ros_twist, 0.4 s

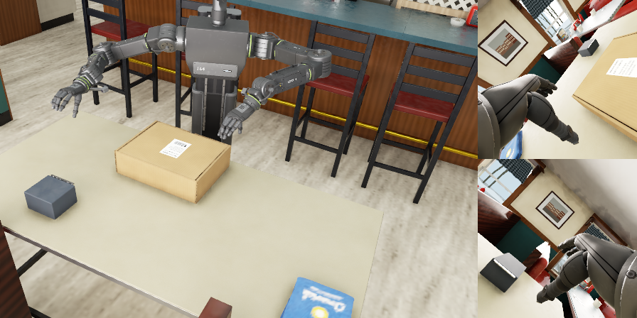R 520 -519 241, 64 -19 -74, 71 -21 67, 81, tips 13 -10 103, 18 89 104, 3 89 105, -10 90 102, -23 87 86. L 582 75 244, 17 -17 -97, -66 71 -24, 81, tips 13 11 103, 18 -89 104, 3 -90 105, -10 -90 102, -23 -87 86. Base. Camera 1856 28 1031, -82 6 -58, 0 100 9

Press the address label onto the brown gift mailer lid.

right_twist: {linear: {x: 0.000, y: 0.000, z: 0.000}, angular: {x: 0.00, y: 0.00, z: 0.00}}
right_gripper: {position: 0.081}
right_thumb: {thumb_x: 0.000, thumb_y: 0.000, thumb_z: 0.000}
right_index: {index_x: 0.000, index_y: 0.000, index_z: 0.000}
right_middle: {middle_x: 0.000, middle_y: 0.000, middle_z: 0.000}
right_ring: {ring_x: 0.000, ring_y: 0.000, ring_z: 0.000}
right_little: {little_x: 0.000, little_y: 0.000, little_z: 0.000}
left_twist: {linear: {x: 0.032, y: 0.150, z: 0.027}, angular: {x: -0.11, y: -0.13, z: 0.47}}
left_gripper: {position: 0.081}
left_thumb: {thumb_x: 0.000, thumb_y: 0.000, thumb_z: 0.000}
left_index: {index_x: 0.000, index_y: 0.000, index_z: 0.000}
left_middle: {middle_x: 0.000, middle_y: 0.000, middle_z: 0.000}
left_ring: {ring_x: 0.000, ring_y: 0.000, ring_z: 0.000}
left_little: {little_x: 0.000, little_y: 0.000, little_z: 0.000}
cmd_vel: {linear: {x: 0.000, y: 0.000}, angular: {z: 0.000}}
